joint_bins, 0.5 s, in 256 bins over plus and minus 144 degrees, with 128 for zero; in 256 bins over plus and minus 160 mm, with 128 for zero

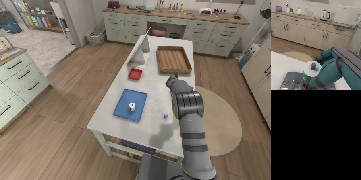R joints -23 53 -15 75 -51 47 156, 654 -5 933, 59 -5 -81, -8 -100 0, 37, tips 13 15 104, 18 65 106, 3 66 105. Torso joints 584. Base. Head 16 48. Camera 15 181 1555, 64 18 -74, 27 -96 0

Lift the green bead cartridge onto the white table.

128 124 128 128 129 130 125 68 127 130 128 127 126 128 128 125 128 128 128 128 128 128 128
